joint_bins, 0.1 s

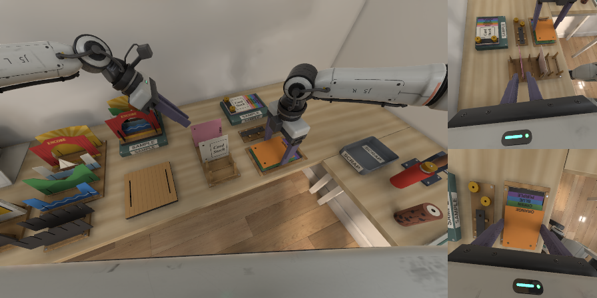R joints 93 40 -107 99 -92 77 -50, 474 -200 40, 2 -5 -100, -95 -32 0, 100. L joints 101 44 -110 89 -53 53 -39, 532 107 136, 7 -58 -81, -94 -31 14, 22. Torso joints 343. Base. Head -2 54. Camera 143 -3 502, 59 -2 -81, -4 -100 0

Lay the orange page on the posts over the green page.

127 128 128 127 127 127 128 192 126 126 128 127 127 126 128 44 128 128 128 128 128 128
